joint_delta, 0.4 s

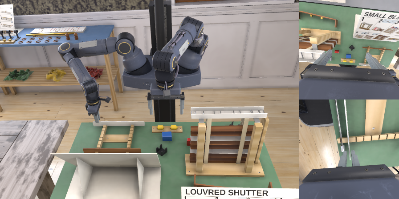R joints 84 74 68 117 77 -74 -55, 339 -364 62, 0 0 -100, 100 0 0, 14. L joints -21 63 -3 33 -16 91 20, 635 42 358, 0 0 -100, 0 -100 0, 110. Torso joints 584. Base. Camera 1456 75 1019, -80 -9 -59, -7 100 -7

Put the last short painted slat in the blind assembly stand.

R498529473482465514499500 L500500500499500501500500 B500500500
